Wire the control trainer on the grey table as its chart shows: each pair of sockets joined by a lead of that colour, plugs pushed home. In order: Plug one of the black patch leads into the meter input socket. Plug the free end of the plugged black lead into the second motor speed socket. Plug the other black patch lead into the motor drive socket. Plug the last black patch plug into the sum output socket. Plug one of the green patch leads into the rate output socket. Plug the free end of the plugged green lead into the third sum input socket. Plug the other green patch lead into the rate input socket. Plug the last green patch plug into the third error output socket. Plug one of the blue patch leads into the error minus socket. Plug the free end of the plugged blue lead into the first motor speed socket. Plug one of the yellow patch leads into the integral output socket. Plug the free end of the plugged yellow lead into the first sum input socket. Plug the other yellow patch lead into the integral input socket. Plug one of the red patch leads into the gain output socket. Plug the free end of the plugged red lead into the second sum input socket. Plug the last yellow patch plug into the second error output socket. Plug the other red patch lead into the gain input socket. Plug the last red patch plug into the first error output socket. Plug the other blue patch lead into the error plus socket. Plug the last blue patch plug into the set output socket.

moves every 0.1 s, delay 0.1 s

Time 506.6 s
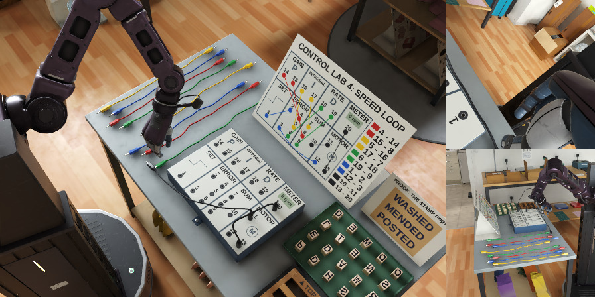C557 R459755420504600497451499413013t513521605i513557606m505536562r492534555l482533550e429664469

R489501507501500501500
R489501507502500502500
R485502506501500504500e506483477
R486502506e522468442
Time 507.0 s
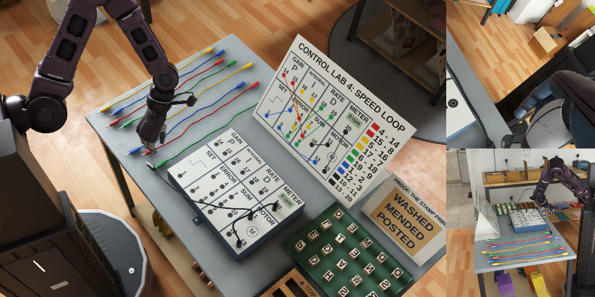C557 R454756423501600498451499413013t513521605i513557606m505536562r492534555l482533550e427660467

R485508510502498501500e525475442
R478518516503498500500e517496476
R476522518502499501500
R482519514
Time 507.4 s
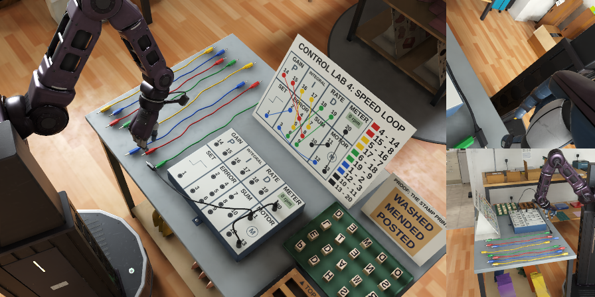C557 R448760427499600501453500412013t513521605i513557606m505536562r492534555l482533550e433654453

R491512506
R496505501500500500500
hold
hold
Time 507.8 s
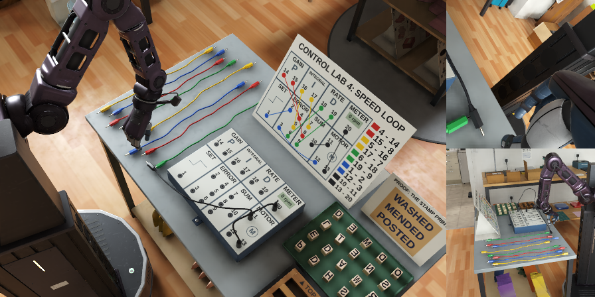C557 R443765431498600501453500412013t513521605i513557606m505536562r492534555l482533550e436658456

hold
R501504496503500503500t500501500i500499500
R504509492508500506500
R507514487515501511500
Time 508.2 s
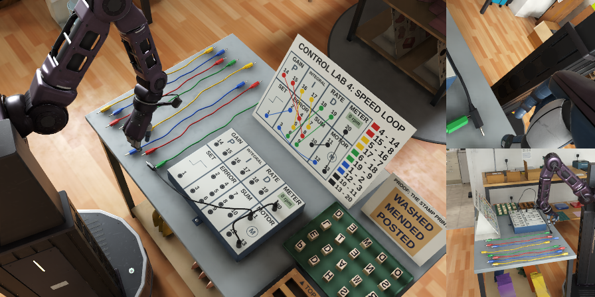C557 R444766430495600504453501412012t513522605i513557606m505536562r492534555l482533550e437658455

R509517484520502515500
R509520484524502518500
R508521486525502519500
R505523490523502516500
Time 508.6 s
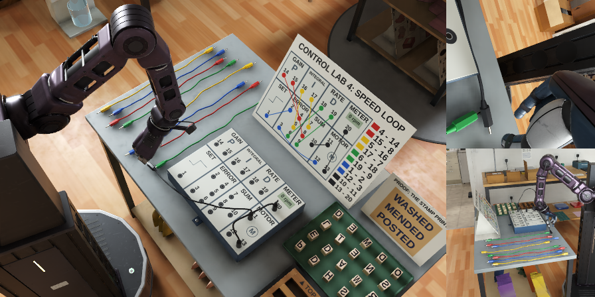C557 R447775425472588538448519417012t513522605i513557606m505536562r492534555l482533550e455666426

R502524493519501513500
R500523496512500508500
R500519498505500504500
R499513500
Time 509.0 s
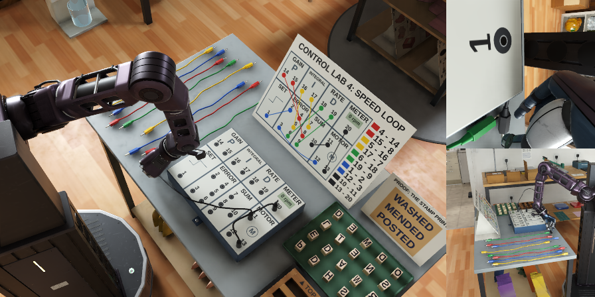C557 R448783423462575554444528422012t513522605i513557606m505536562r492534555l482533550e462676414

R499508501500500500500
hold
hold
hold
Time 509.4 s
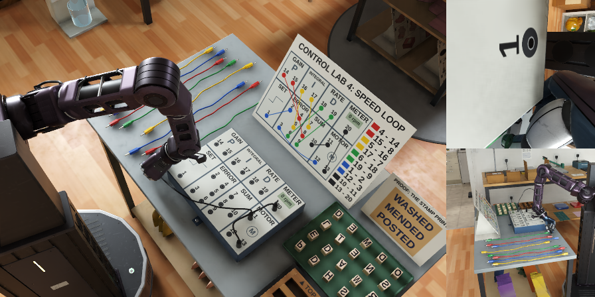C557 R448786423461574555444528422012t513522605i513556605m505536562r492534555l482533550e464680413

Rt500505500i500495500
hold
Rt500505500i500494500
Rt500505500i501494500
Rt500505500i501494500
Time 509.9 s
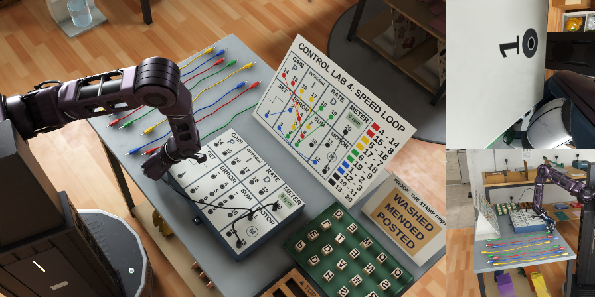C557 R448786423461574555444528422004t513527605i513551606m505536562r492534555l482533550e464680413

Rt500502499i500497499
Rt501507497i501492497m500500499r500500499l500500499
Rt501513495i502488495m500500497r500500497l500500498
Rt501515495i502487495l501500498
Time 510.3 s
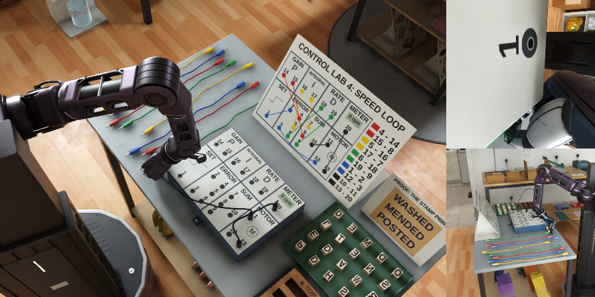C557 R448786423461574555444528422002t513528604i513548606m505536562r492534555l482533549e464680413

Rm500500497r500500498l501500498
Rt502514495m500500497r500500498l501500498
Rr500500498l500500498
Rm500500497r500500498l500500498
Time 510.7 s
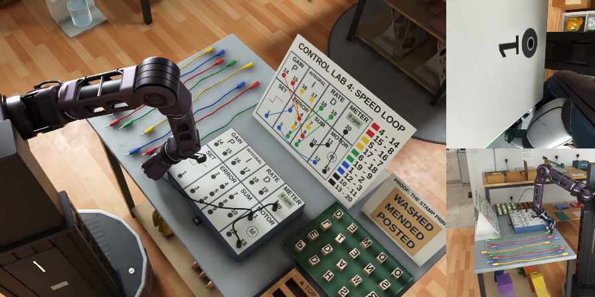C557 R448786423461574555444528422001t512529604i513548605m505536558r492534552l483533547e464680413

hold
R499498500t502513496m500500497r500500498l500500498
R499494500499500499500
R501488499498501498500
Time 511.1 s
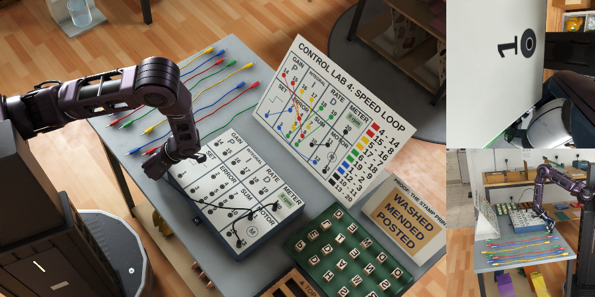C557 R448785423461574555444528422001t513529604i513548605m505537555r492534549l482533545e464680413

R503482498496502496500m500501498r500501498l500501499
R506477495493502494500
R509473492490503491500
R513470490488504489500
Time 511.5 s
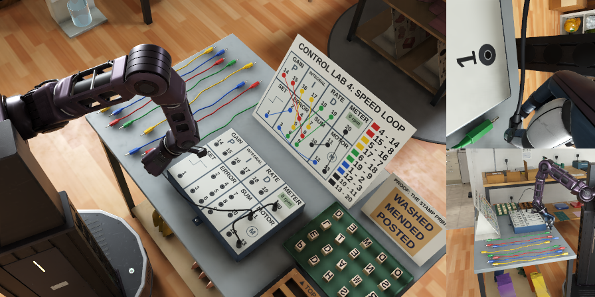C557 R450778421468581549444525422002t513528604i513548605m505538553r492535547l482534543e460672415

R517468487486505487500r499501499l500501500
R522467484483505485500
R527468481481505483500
R531471478480506482500
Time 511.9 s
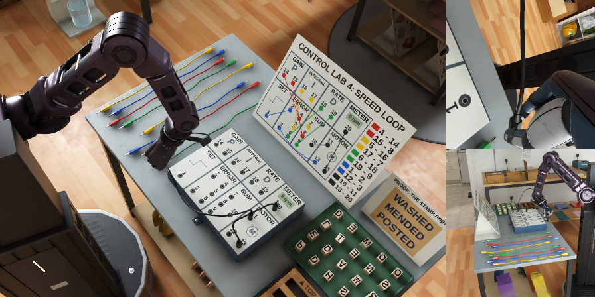C557 R459765414488594531442519420002t513529604i513548605m505538553r491536547l482535543e450659423

R535476475479506482500
R538481473478506481500
R540487472479506481500
R540492471480505482500
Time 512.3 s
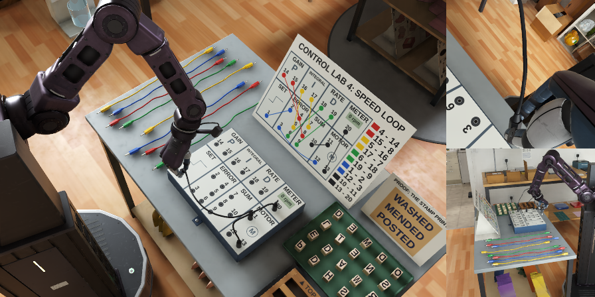C557 R477755401517598498439509422002t513529604i513548605m505538553r491536547l482535543e445658441

R540497471481505483500
R537502473483504484500
R533506475485504486500
R528510479487503489500
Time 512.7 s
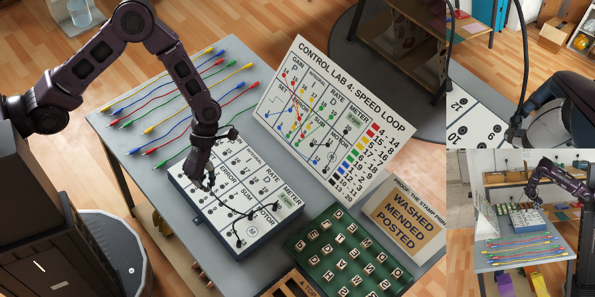C557 R492755390535590475435504424002t513529604i513548605m505538553r491536547l482535543e451668448

R523512483490502491500
R518514486493502493500
R512513490495501495500
R507512494496501497500
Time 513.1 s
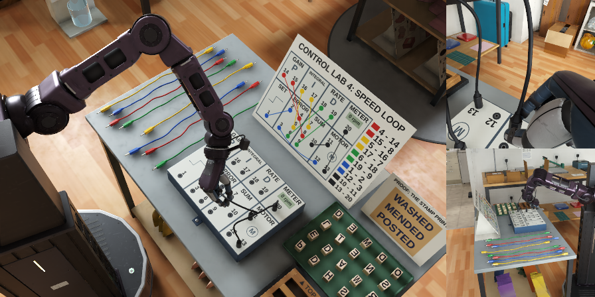C557 R502760382543582462433501426002t513529604i513548605m505538553r491536547l482535543e458681451

R503509497
R501506499
R499503500
R499502500
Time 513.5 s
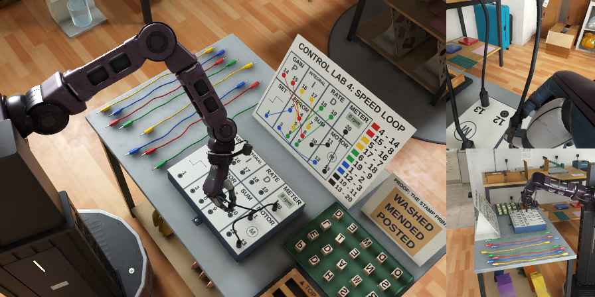C557 R503763381544580459432500426002t513529604i513548605m505538553r491536547l482535543e460687451

hold
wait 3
R498500501500500501500
R498502500500500503500
R499503500500500504500
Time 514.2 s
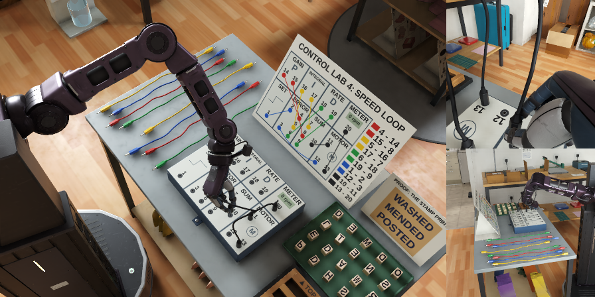C557 R503764381544580460432500426002t513529604i513548605m505538553r491536547l482535543e460688451

R499504500500500505500
R498504500500500505500
R498505500
R498505500499500501500
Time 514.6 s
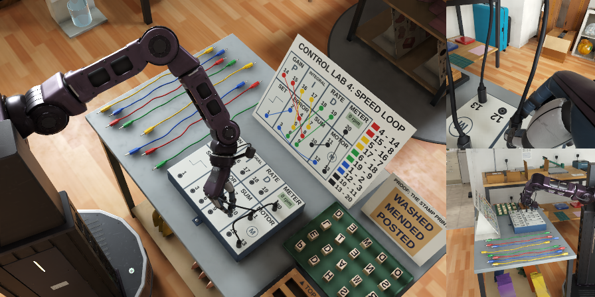C557 R503766380538583460432496426002t513529604i513548605m505538553r491536547l482535543e462689450

R498504500
R499504501
R499504501
hold
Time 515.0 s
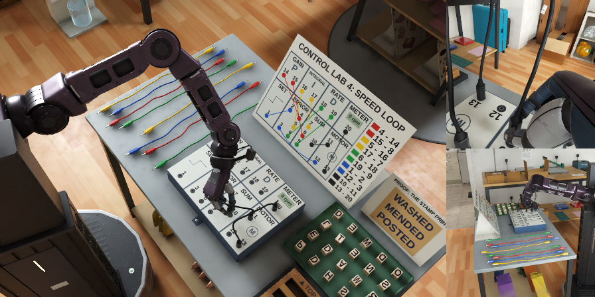C557 R503768380538583459432494426002t513529604i513548605m505538553r491536547l482535543e462691450

hold
hold
R500502501502500502500t500518493i503483493
R500502501503500503500t503529486i506472485m500500501r500500501
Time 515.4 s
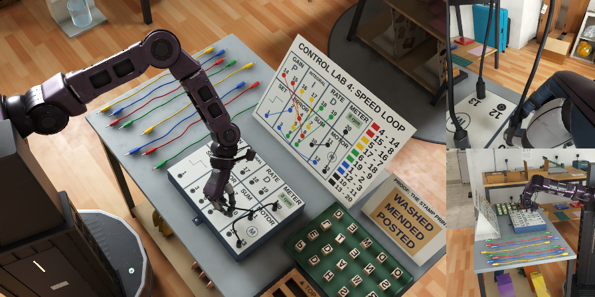C557 R503768380538583459432494426002t514529604i513548605m505538553r491536547l482535543e462692450

R500503501503500504500t505538477i509464475
R501504501504500504500
R502506502i509464474r500501499
R502509503i509463474m500500499
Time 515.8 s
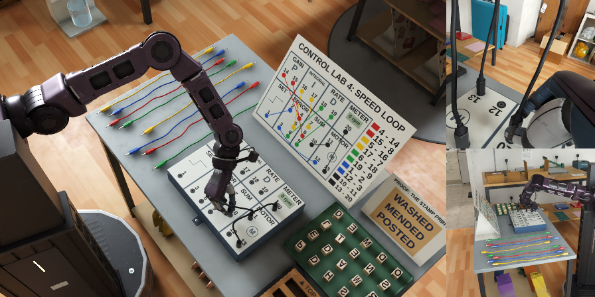C557 R503769381533587463433494426000t514531604i513548605m505538554r491536548l482535543e463692447

R502510504
R501512505
R501512504501500501500t503533480i509461473
R501512503t502530482i510459472
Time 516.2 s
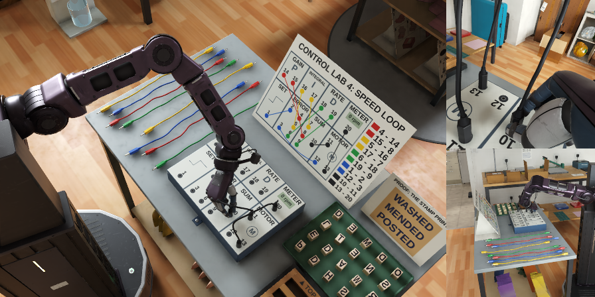C557 R504771381533587463433494426000t515534602i513552606m505538553r491536547l482535543e464694447

Rt501529483i510457471
hold
R500508502
hold
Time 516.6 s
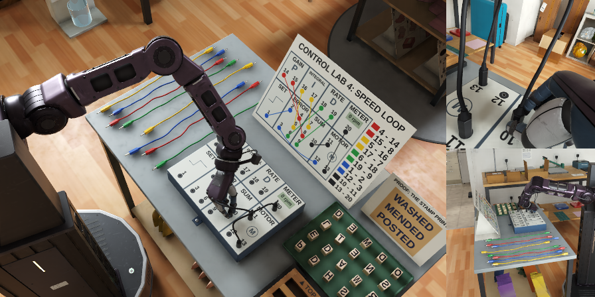C557 R504772382532587463433494426000t516536602i513553606m505538553r491536547l482535543e464695447

R500508502t503531480i510458473
R500507501t501517492i504475490
R498505499t500499500i500499500
R497502497t499498500i499502500
R497499496t499496500i499504500
R497497496t498492500i499507499m500500502r500500501l500500501
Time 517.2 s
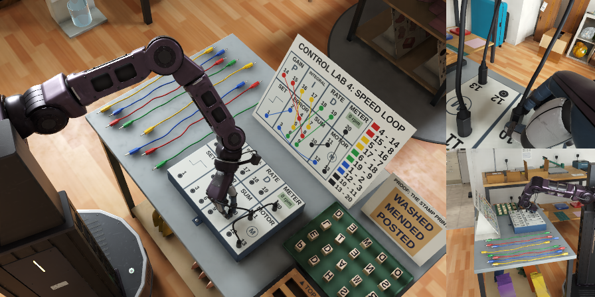C557 R504773381532587463433494426000t517533603i513554606m505538553r491536547l482535543e464695447

Rt497490501i499504499m500497504r500498505l500499503
Rt497490501i500500499m500498506r500499503l500499502
Rt498495501m500499506r500499505l501499504
Rt499499501m500501505r500499504l500500503
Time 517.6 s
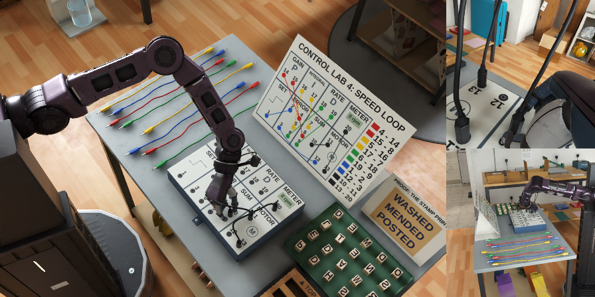C557 R504772380532588464433494426012t514523604i512559605m505535557r492535550l482534545e464694447

R498498501i500499500
R496490503502501498500l500500501
R494480507504502497500m500501501r500500501l500500501
R494469517510507494500r500500501
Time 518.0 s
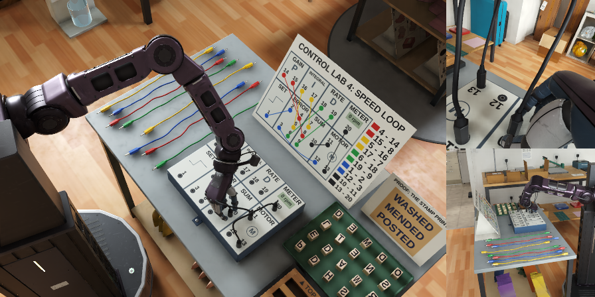C557 R503771381533588465432496426013t513521605i513558605m506536561r492534554l482534548e464692447

R496464527516513491500
R503468539521519489500l501499501
R509477548523523488500
R513486555523525489500
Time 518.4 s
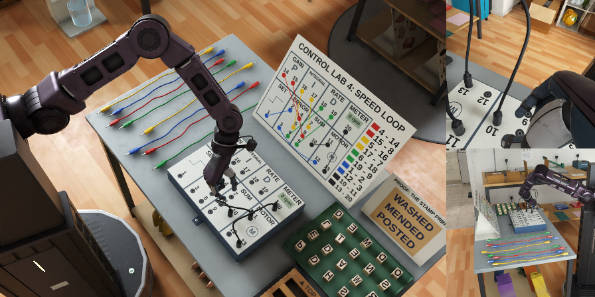C557 R503758391539589476422518440013t513522605i513558605m506537562r492534555l482533549e458676444

R512493558523525490500
R507497557521525493500
R502497556520525495500
R497498555520525498500
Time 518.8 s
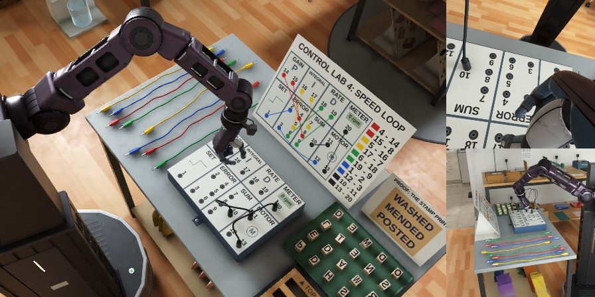C557 R508754414546588488412543480013t513522605i513558605m506537562r492534555l482533550e455670441

R492498553520525499500
R488498551520524498500
R485498550520524496500
R484498548520524494500
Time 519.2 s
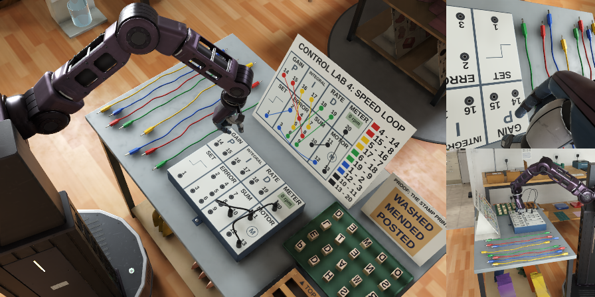C557 R506753439547588497416546528013t513522605i513558605m506537562r492534555l482533550e452664439

R484499546520524493500
R486500545520524493500
R489500545520524492500e497492480
R496502545521525491500e508501468
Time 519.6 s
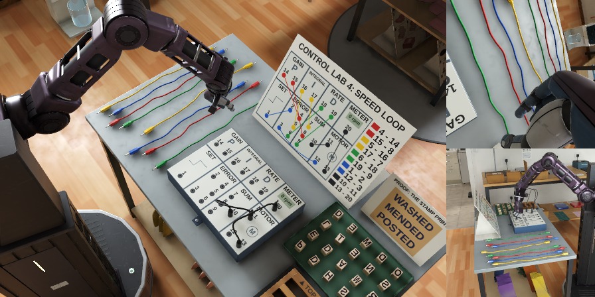C557 R502753456555583502434542562013t513522605i513558605m506537562r492534555l482533550e448659435

R503503543521525491500e522516449
R509505534517522493500
R512506525513517495500
R515506522511514495500e533563451
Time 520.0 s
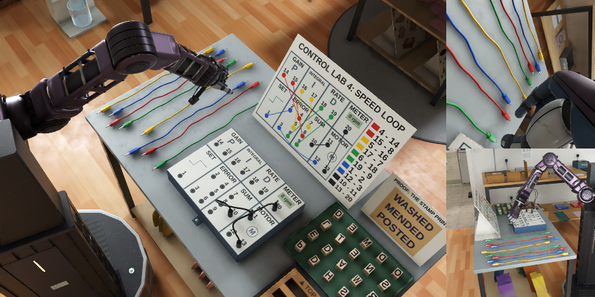C557 R504754472566575503464528589013t513522605i513558605m506537562r492534555l482533550e454664417

R520507523512514495500e527564473
R532513528513517494500
R543522530514518493500
R543531525511513494500
